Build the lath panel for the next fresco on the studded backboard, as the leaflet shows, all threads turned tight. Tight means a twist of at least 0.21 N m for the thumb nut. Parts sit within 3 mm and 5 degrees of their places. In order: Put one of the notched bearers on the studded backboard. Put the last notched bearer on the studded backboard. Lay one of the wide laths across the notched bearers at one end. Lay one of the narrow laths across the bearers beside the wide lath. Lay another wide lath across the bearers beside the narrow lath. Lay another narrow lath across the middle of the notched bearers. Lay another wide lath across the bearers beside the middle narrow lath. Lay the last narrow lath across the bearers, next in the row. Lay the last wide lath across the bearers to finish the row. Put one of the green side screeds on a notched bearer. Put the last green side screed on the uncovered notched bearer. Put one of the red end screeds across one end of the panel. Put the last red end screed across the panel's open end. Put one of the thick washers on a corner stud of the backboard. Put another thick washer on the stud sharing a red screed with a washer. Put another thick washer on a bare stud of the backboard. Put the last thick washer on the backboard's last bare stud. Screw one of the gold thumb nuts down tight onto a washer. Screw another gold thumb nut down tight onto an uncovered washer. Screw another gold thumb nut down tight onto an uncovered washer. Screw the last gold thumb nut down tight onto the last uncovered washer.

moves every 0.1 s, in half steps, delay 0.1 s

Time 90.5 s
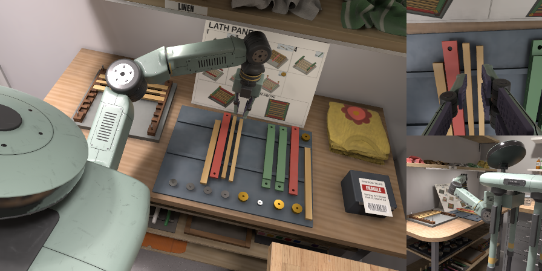C550 R550694437500600500597500477019e463652417

R510510498
R502504499
hold
hold
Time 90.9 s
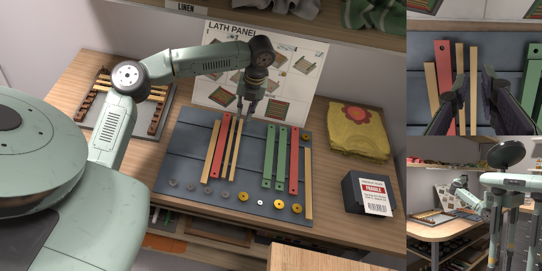C550 R552696436500600500598500480019e466652417

R498504486501500502500
R496510469502500506500
R491516452503500512500
R488522440502500516500
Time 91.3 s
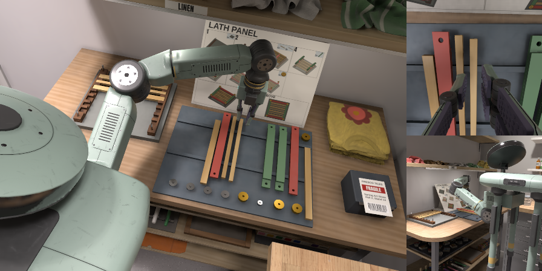C550 R551698431495600501598505480019e466651417

R489528427505500522500
R489532425505500522500
R489538435503500518500
R492538460501500513500
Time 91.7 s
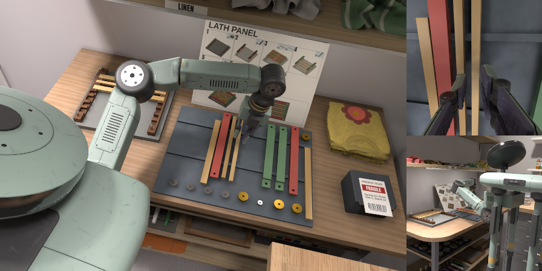C550 R549705416481598505596519480019e471650415

R496534480
R499526492
R499512498500500500500
R500504500
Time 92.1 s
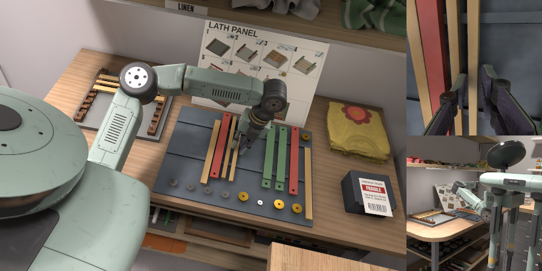C550 R549710413478597505595522480019e472652415

R503500501500500494500
R504500500497500488500
R502498499496500484500
R502498499495500483500
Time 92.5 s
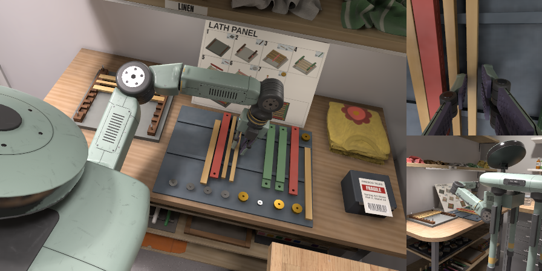C550 R549710413484599504597517480019e470652416

R502498499495500478500e457526522
R502498499495500476500e455542527
R501500502498500484500
R501500502500500494500
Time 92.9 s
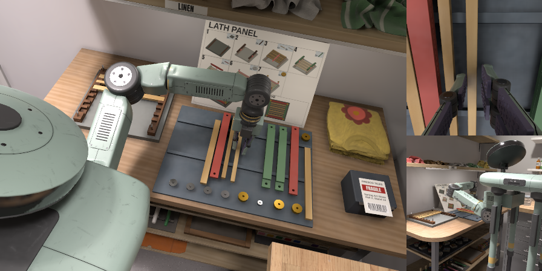C550 R549710413499600500598501480019e461657420

hold
hold
hold
R500502500
R500504500
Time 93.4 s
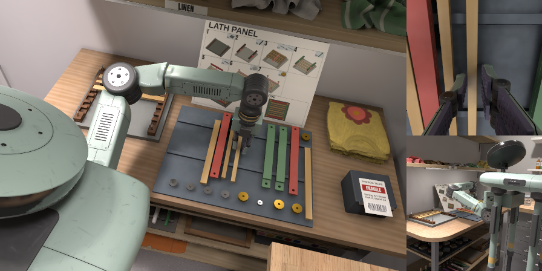C550 R550710413500600501598500480019e460658421

R497504499
R497504499
R500502500
hold
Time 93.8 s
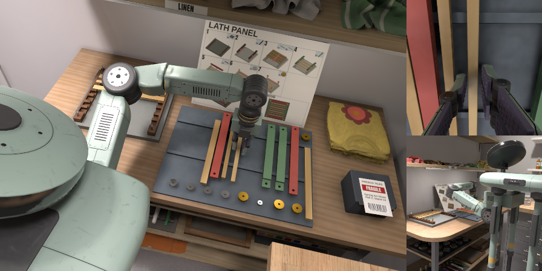C550 R549711413500600501598500480019e460658421

R500502500
hold
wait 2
R498500501500500500481
R496500502
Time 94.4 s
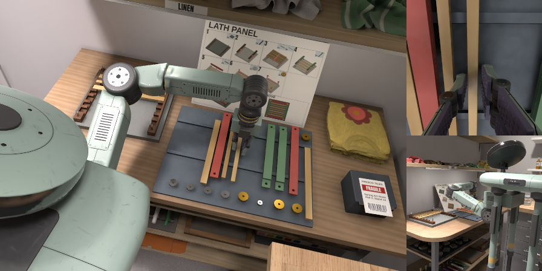C550 R549711413500600501598500480019e460658421

hold
hold
hold
hold
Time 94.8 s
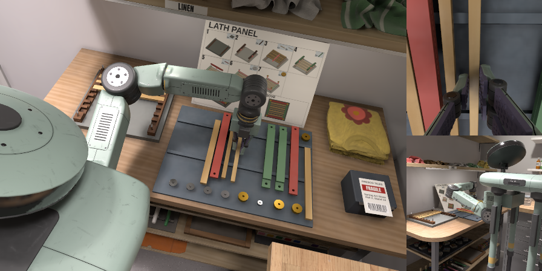C550 R549711413500600501598500480013e459658421

hold
R500484500
R500466500
R496446502500506500500
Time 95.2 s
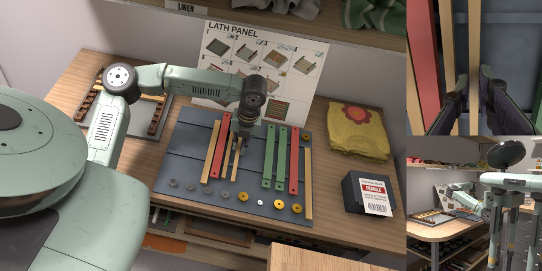C550 R549710413500600501598500480012e459658421

R485436506500512500500
R460436519500522500500
R435442531498532501500
R413464542498538501500e425510507
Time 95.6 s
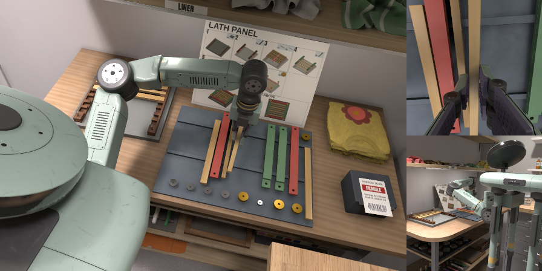C550 R543696416501600501595500468012e452652419

R402488546500540500500e413526510
R398500551501544502500
R396500551501548502500
R399500548499548503500e411514489
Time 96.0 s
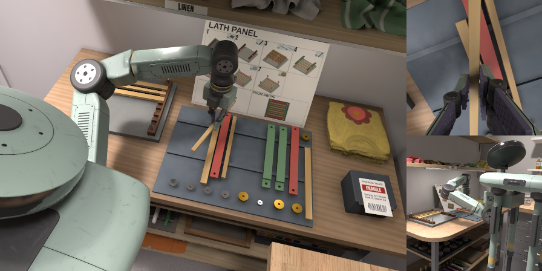C550 R522692426501600500580500440012e433658420

R397502549499548503500e409504479
R397500549501550502500e412496471
R398500551500550500500e418498469
R399500550500550500500e423496465
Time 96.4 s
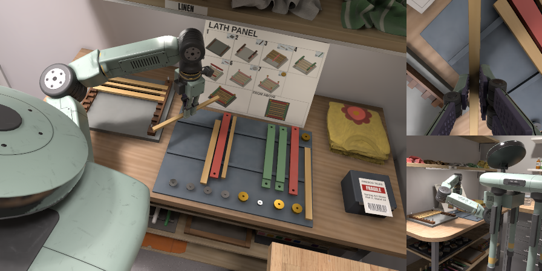C550 R503693435500600500557500418012e418659416

R397500549501550502500e428498462
R397500549501548502500e434506464
R398500551501546502500e441498461
R398500551501544502500e446502464
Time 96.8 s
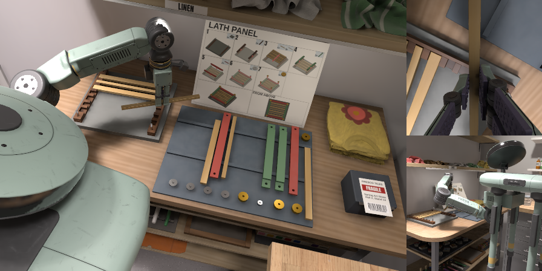C550 R478693447501600500520500402012e399659407

R400502547501542502500e453500465
R406512545500538500500e458498465
R417522540500532500500e465508473
R442536528501522502500
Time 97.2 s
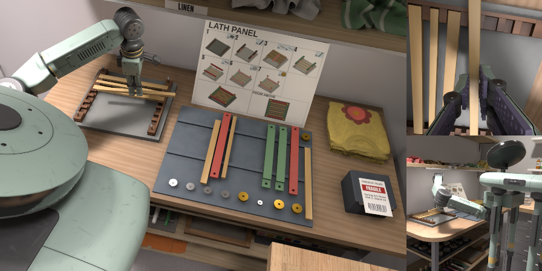C550 R459694456501600500494500400012e392659401

R467546515501512502500
R487540505
R496526502
R500514500
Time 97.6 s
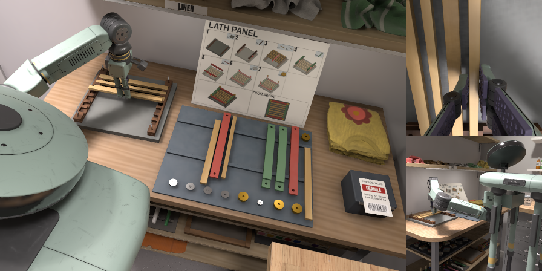C550 R450703460500600500484500401012e387665399

hold
hold
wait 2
R501502502
R501506502
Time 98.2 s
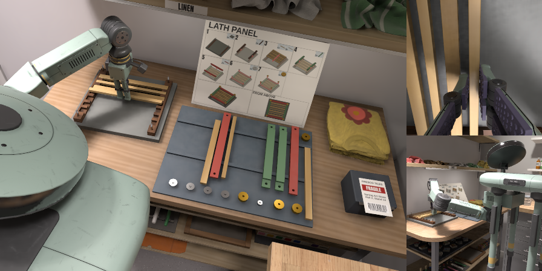C550 R451704460500600500484500401012e387665399

R500510500
R500512500
R500510500
R500510500
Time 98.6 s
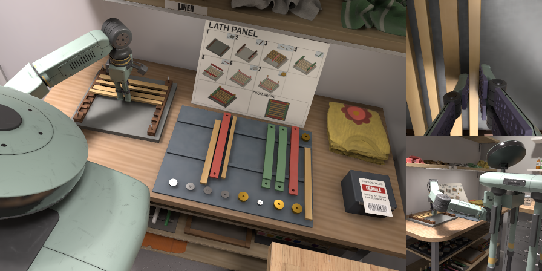C550 R451706460500600500484500401012e387666399

R500512500
R500512500
R500510500
hold
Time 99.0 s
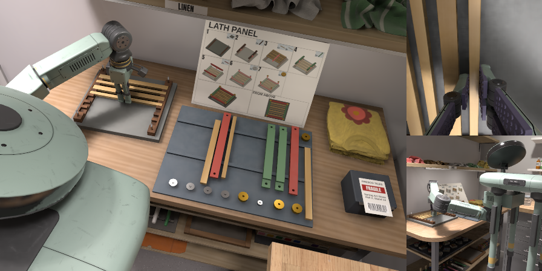C550 R451708460500600500484500401012e386667399

R500500500500500500500
hold
hold
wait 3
R500500500500500500510
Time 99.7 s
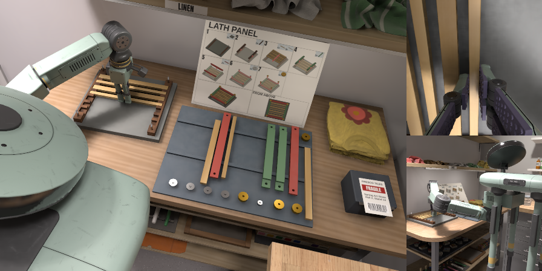C550 R451708460500600500484500401012e386667399

hold
hold
hold
hold
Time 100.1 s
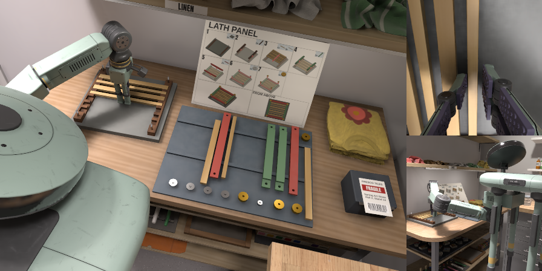C550 R451708460500600500484500401022e386667399

R500500500500500500493
hold
hold
hold
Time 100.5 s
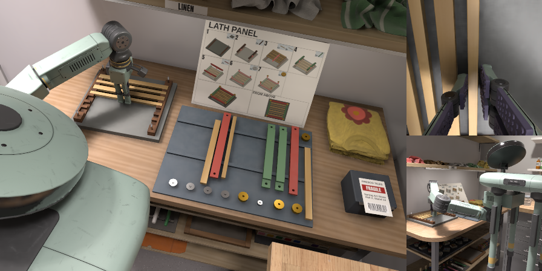C550 R451708460500600500484500401015e386667399

R500486500
R502468499
R508450494500504500500
R519440488500510500514
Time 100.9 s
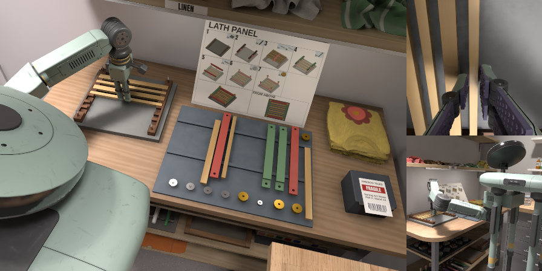C550 R451702459500600500483500402015e388664399

R542446472500516500500
R566460456500520500500
R585478444500522500500
R592492439500524500500
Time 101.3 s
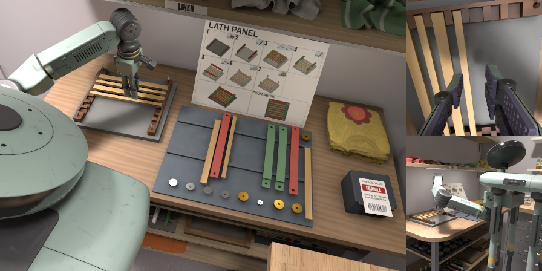C550 R462693452500600501471501404029e391660401

R595498437500526500500
R595500435498528501500
R593500436498528501500
R592500439499530498500
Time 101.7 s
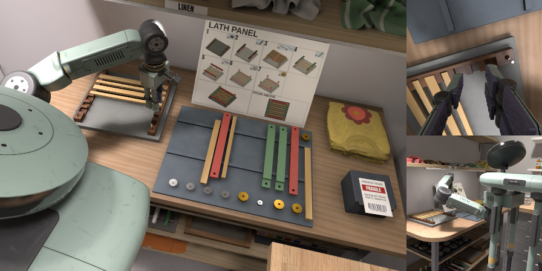C550 R484693437499600500451500413029e403656408

R592500439499530498500
R595500437499530498500
R595502437500532500500
R592502439500532500500
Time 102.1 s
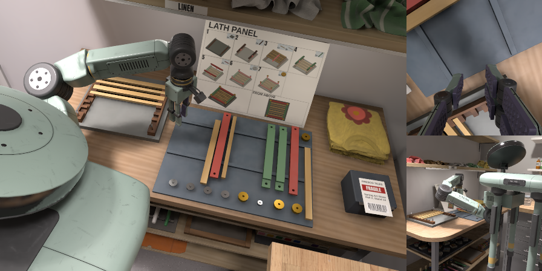C550 R502693425500600501435500424029e413655413

R593500436499532498500
R593500438499532498500
R595500437499532498500
R593500438500532500500
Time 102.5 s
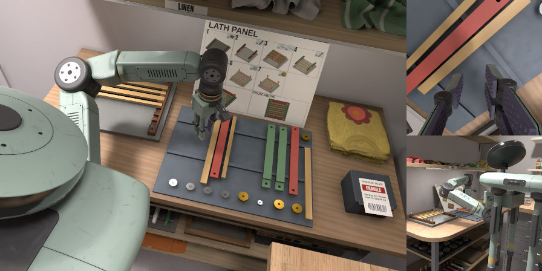C550 R524693410500600500417500445029e437652418

R593500438500532500500
R592500439499532498500
R592500439499532498500
R593500436499530498500
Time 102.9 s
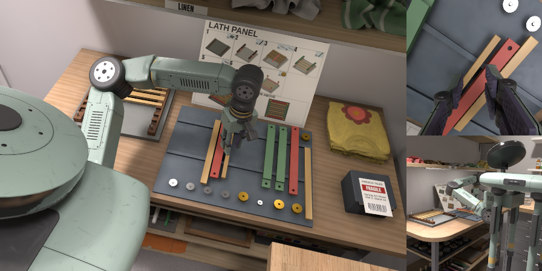C550 R544693397500600500406500466029e459651418

R595500435500530500500
R590500440500530500500
R592500439499530498500
R592500441501528497500
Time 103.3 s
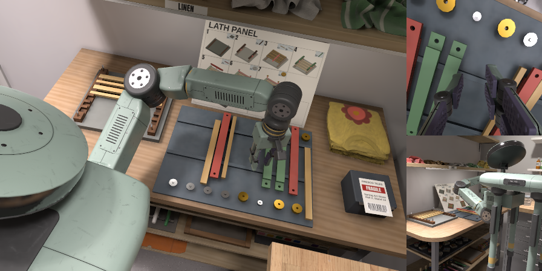C550 R562693385499600500401499486029e477652414

R595500437501526497500
R592500439499524498500
R587502443499524498500
R580504448501522497500
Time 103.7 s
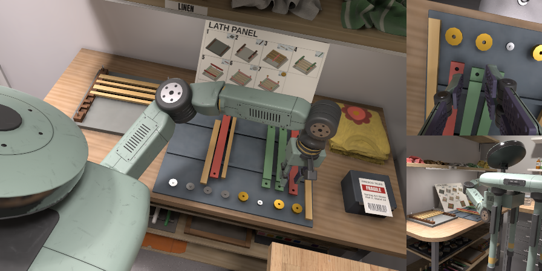C550 R582693372499600500400499505029e498653403

R570506454501516497500
R555508465499512498500
R537512479499508498500
R521514489501506497500
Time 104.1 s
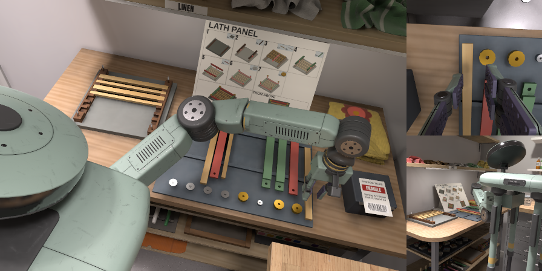C550 R596694362499600500401499517029e513656389

R509510496
hold
hold
hold
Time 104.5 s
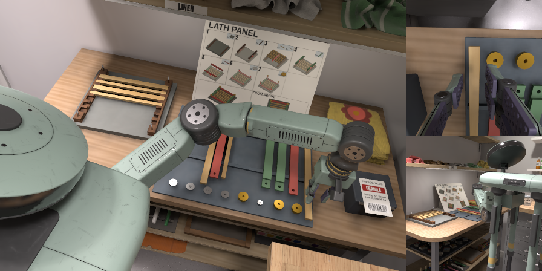C550 R597696362500600500402500519029e514657389

R502506514
R506512530
R509518548
R512522560
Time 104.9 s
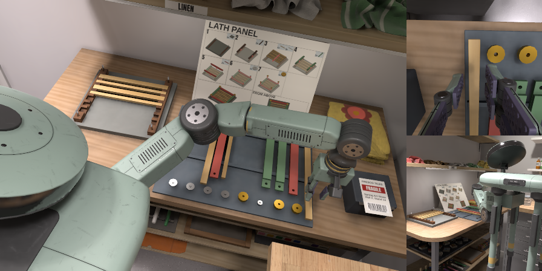C550 R598697366500600500402500519029e514657390

R514528570
R514534572
R512540562
R508540542
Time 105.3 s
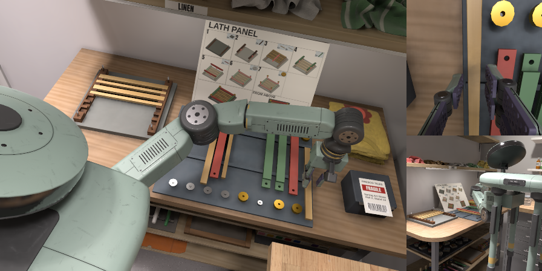C550 R601704380500600500402500519029e514661392

R503534523
R500526511
R502514504
hold
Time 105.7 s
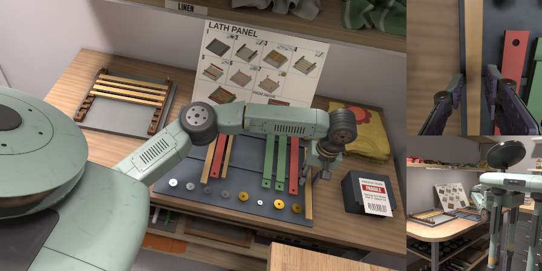C550 R602711385500600500402500518029e513665395

hold
hold
R499500498500500500480
hold
hold
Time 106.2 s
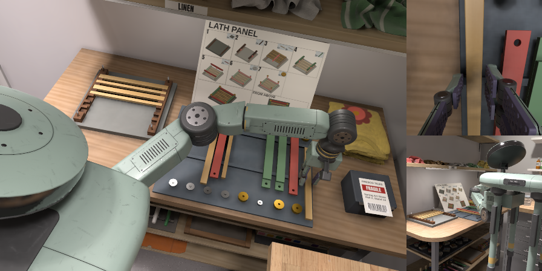C550 R602711385500600500402500519029e513665395

hold
hold
hold
hold
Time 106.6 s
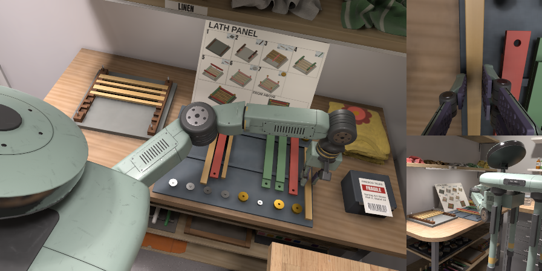C550 R602711385500600500402500518020e513665395

hold
hold
hold
R500484500
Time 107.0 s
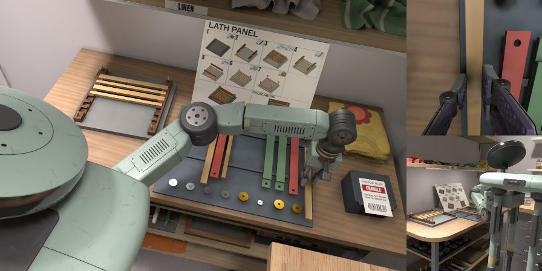C550 R602711385500600500402500518019e513665395

R500466500
R496448500500496500500
R487438505500492500500
R462434518500486500500
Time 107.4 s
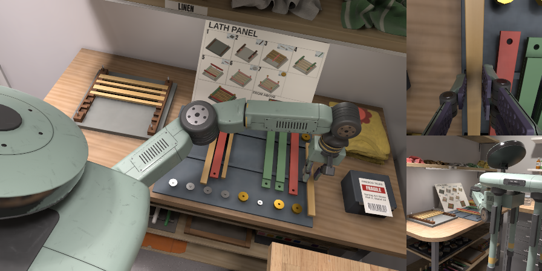C550 R601703385500600500401500517019e513663393

R435442531500480500500
R412464538498476501500
R403486542498474501500
R398498546499472503500
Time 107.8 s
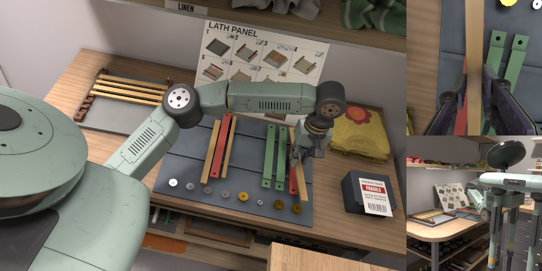C550 R586693391501600501400501502019e502656401

R396500547499470503500
R398500546499470503500e397484544
R394500548498468501500
R396500547498468501500
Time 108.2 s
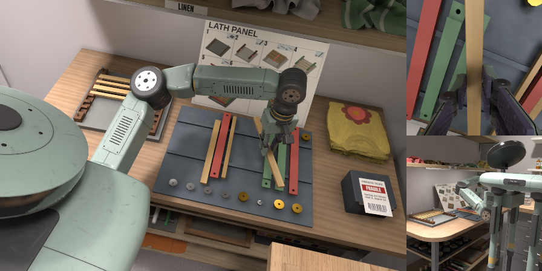C550 R564692401501600501402501480019e480653413

R398502546499468503500
R398502546499468503500
R394500548498466501500
R396500547498466501500
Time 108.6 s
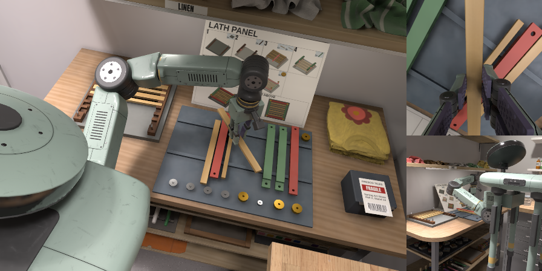C550 R540693412501600500411501454019e451651419

R396500547501466502500
R396500547501466502500
R400500545498466501500
R398502546498466501500
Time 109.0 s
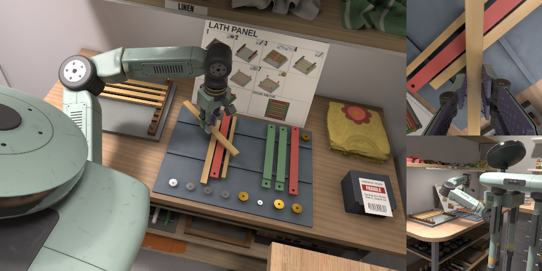C550 R520692421501600501423501436019e435651418

R398500546501466502500
R397500544501468502500
R397500544498468501500
R400500545498468501500
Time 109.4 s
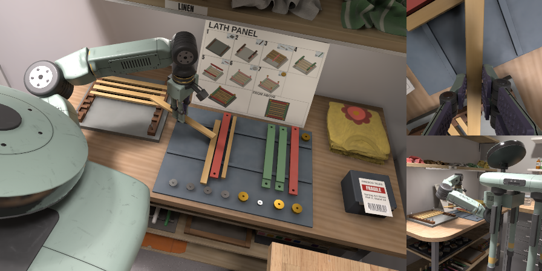C550 R495693432501600500444500417019e410653410

R399500548501470502500
R398500546501472502500
R398500546500472500500
R400500545500472500500e446504457
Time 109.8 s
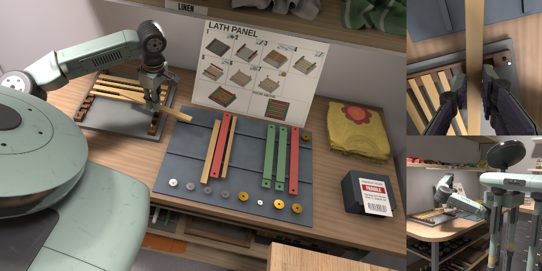C550 R476693440501600500461500408019e399655404

R400502545501474502500
R408510540501478502500
R420522537501482502500
R443536525501486502500
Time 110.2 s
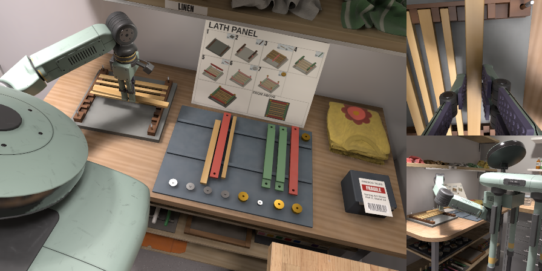C550 R455694449501600500478500402019e388657396

R467544515
R487538505500498500500
R496528502
R502514499
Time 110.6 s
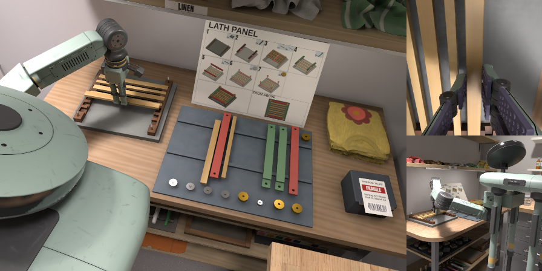C550 R449702452500600500483500401019e384662394

hold
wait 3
R501502502
R501506502
R501510502
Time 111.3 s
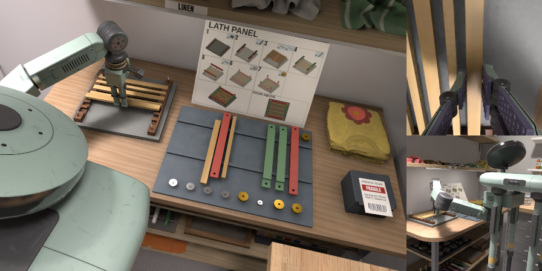C550 R449704452500600500483500401019e383663394

R500510500
R500510500
R499512498
R499512498
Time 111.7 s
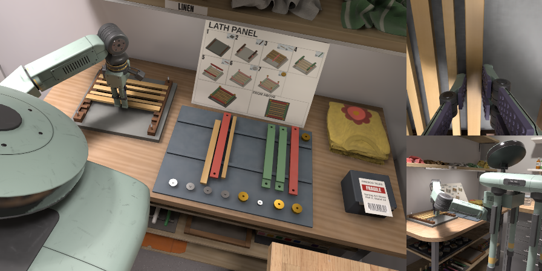C550 R449706453500600500483500401019e383664394

R500512500
R500510500
hold
R500500500
